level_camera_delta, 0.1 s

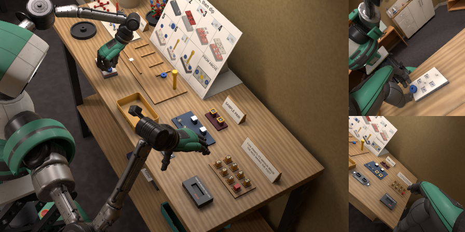R 32 1030 769, 0 100 0, 79 0 61, 96, tips 15 -12 123, 21 106 124, 4 106 125, -13 107 122, -28 104 102. L -241 1239 1364, -1 100 0, 91 1 42, 20, tips 14 -29 124, 24 -67 126, 7 -62 125, -10 -41 59, -22 -41 53. Base. Camera 1292, 1 75 67, 100 -1 0

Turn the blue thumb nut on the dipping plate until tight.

R500500501500500500500 L499501503501443500511t500505500i500496500m500492500r500502503l500502503 B500500500
